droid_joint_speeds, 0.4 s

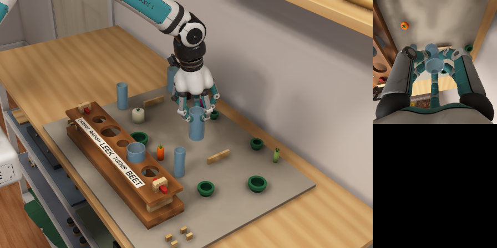R joints 10 30 98 2 42 44, 647 -95 1041, 17 -1 -99, 56 -82 10, 39, tips 0 -27 147, 25 -8 147, 16 22 146, -17 23 146, -27 -9 146. Torso joints 754. Base. Camera 3 -905 1729, 49 65 -58, 82 -58 4

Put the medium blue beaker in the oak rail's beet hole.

[0.27, -0.70, 0.76, 0.06, -0.05, -0.31, 0.85, 0.000, 0.000, 0.000, 0.000, 0.000, 0.000, 0.000, 0.000, 0.000, 0.000, 0.000, 0.000, 0.000, 0.000, 0.000, 0.000, 0.000, 0.000, 0.000]
